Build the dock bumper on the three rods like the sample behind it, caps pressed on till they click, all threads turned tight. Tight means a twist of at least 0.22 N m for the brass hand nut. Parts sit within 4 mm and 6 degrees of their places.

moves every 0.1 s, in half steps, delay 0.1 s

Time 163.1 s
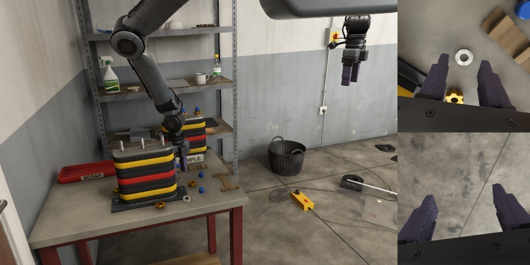C521 R649559523500600500570500571076e708456495 L476639499500600499571501570041e456506465

L500522500
L500512500500500500460
hold
L500502500
hold
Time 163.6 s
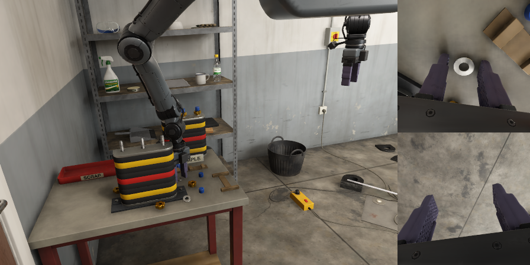C521 R648559523500600500570500571076e708456495 L476643499500600500571500570040e458508466

hold
hold
L498500499
L498492499
L500480500
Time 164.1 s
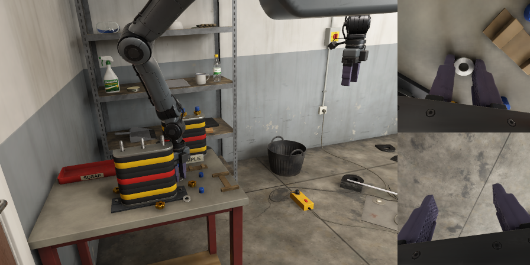C521 R649559523500600500570500571076e708456495 L476642498500600500571500570026e457508465

L498456499
L495432496
L489408494
L487390490
L485380486
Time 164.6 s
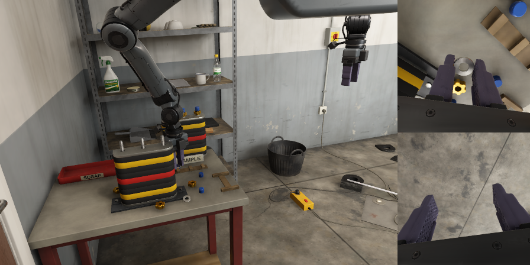C521 R648559523500600500570500571076e708456495 L474621497500600500571500570026e445494459

L482376484e455416457
L482374484
L481376482
L476386476
L466402469
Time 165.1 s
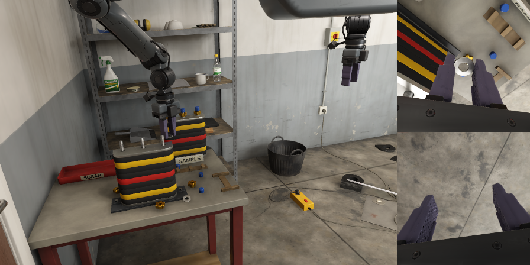C521 R648559523500600500570500571076e708456495 L469588492500600501571500570026e435472444

L452430455
L436456443
L421482429
L412500421
L413510420
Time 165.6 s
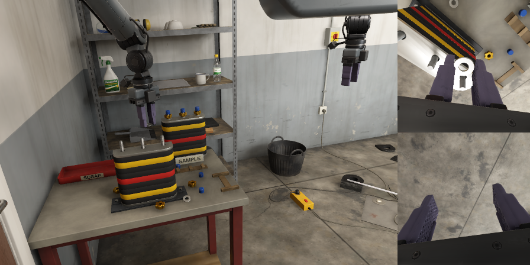C521 R648559523500600500570500571076e708456495 L450577475500600500571500570026e434457423

L421514429
L439516445e506484472
L457516461e504494478
L478512480e502500491
L492510494
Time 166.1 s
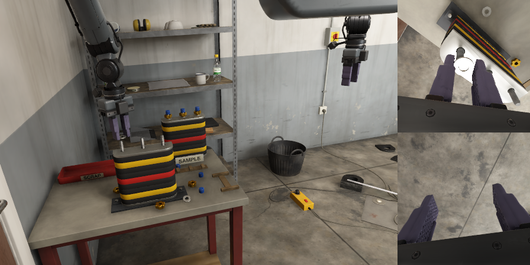C521 R648559523500600500570500571076e708456495 L435581462500600500571500570026e435453416

L498506499
hold
hold
L500502500
L499504502
L499506502
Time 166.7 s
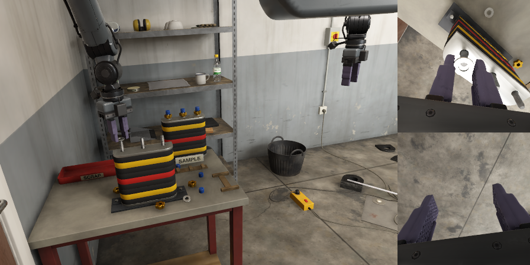C521 R648559523500600500570500571076e708456495 L435582462500600500571500570026e435453416

L500510500
L500512500
L500510500
L500510500
L500512500
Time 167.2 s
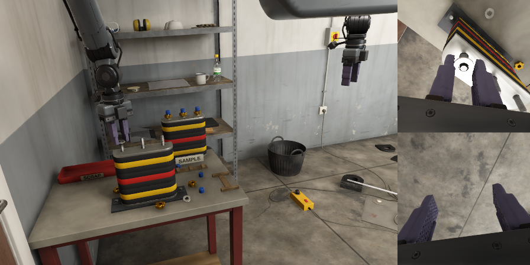C521 R648559523500600500570500571076e708456495 L435585462500600500571500570026e435455418

L500512500
L500510500
L500510500
L500510500
L500510500
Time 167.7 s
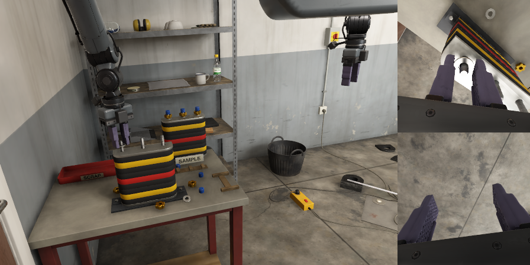C521 R648559523500600500570500571076e708456495 L435588462500600500571500570026e434456420

L500512500
L500512500
L500510500
L500510500
L500510500
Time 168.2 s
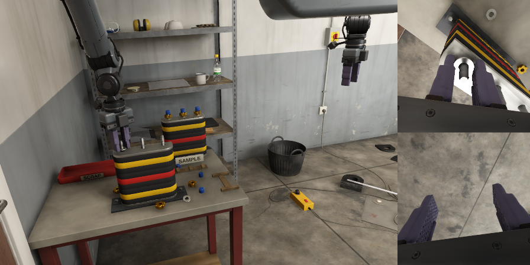C521 R648559523500600500570500571076e708456495 L435591462500600500571500570026e434458422

L500508500
L500504500500500500515
hold
L500500500
hold
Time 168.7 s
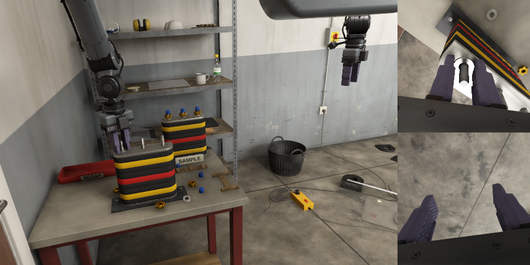C521 R648559523500600500570500571076e708456495 L435592462500600500571500570029e434458422

hold
hold
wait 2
L500486500
L503468500500498500500
L514456498500490500500
